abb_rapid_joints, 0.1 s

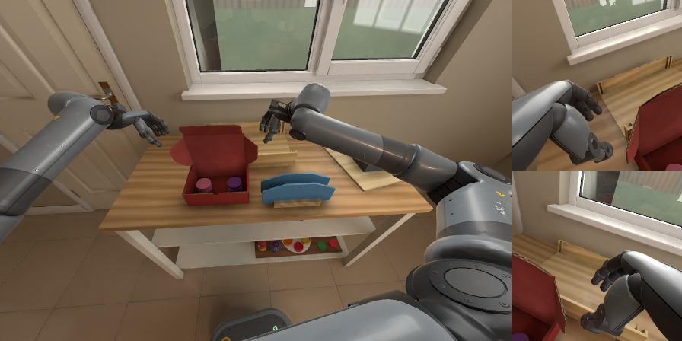R joints 45 69 -39 117 54 -59 72, 637 -170 222, 13 40 -91, 99 -12 9, 48, tips 17 15 124, 26 79 124, 6 80 125, -15 79 121. L joints 51 57 -32 92 76 -61 30, 700 195 222, 0 -41 -91, -98 20 -9, 48, tips 17 -15 124, 26 -79 125, 6 -79 124, -15 -79 121. Torso joints 609. Base. Camera 129 -18 566, 69 -16 -71, -22 -97 0
T_ROB_R: MoveAbsJ [44.8,68.8,-38.8,117.0,54.1,-59.3,72.3], vmax, fine, tool0;
T_ROB_R: g_MoveTo 48.0;
T_ROB_R: Set_thumb [16.8,14.7,123.5];
T_ROB_R: Set_index [26.4,78.6,124.4];
T_ROB_R: Set_middle [5.6,79.7,125.0];
T_ROB_R: Set_ring [-15.5,79.5,121.0];
T_ROB_L: MoveAbsJ [50.7,56.9,-32.0,91.9,75.5,-60.6,30.4], vmax, fine, tool0;
T_ROB_L: g_MoveTo 47.7;
T_ROB_L: Set_thumb [17.1,-14.7,123.9];
T_ROB_L: Set_index [26.5,-78.9,124.8];
T_ROB_L: Set_middle [5.6,-78.9,124.3];
T_ROB_L: Set_ring [-15.5,-79.2,121.0];
Set_torso [608.6];
Set_base [0.0,0.0,0.0];

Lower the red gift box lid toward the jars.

T_ROB_R: MoveAbsJ [38.3,67.2,-39.6,118.3,43.6,-50.2,73.3], vmax, fine, tool0;
T_ROB_R: g_MoveTo 47.8;
T_ROB_R: Set_thumb [16.9,14.6,123.6];
T_ROB_R: Set_index [26.5,77.9,124.8];
T_ROB_R: Set_middle [5.6,78.9,125.0];
T_ROB_R: Set_ring [-15.2,79.9,120.8];
T_ROB_L: MoveAbsJ [44.2,55.8,-30.5,94.8,74.9,-51.9,25.9], vmax, fine, tool0;
T_ROB_L: g_MoveTo 47.6;
T_ROB_L: Set_thumb [17.2,-14.9,123.9];
T_ROB_L: Set_index [26.1,-78.1,124.8];
T_ROB_L: Set_ring [-15.8,-79.1,121.0];
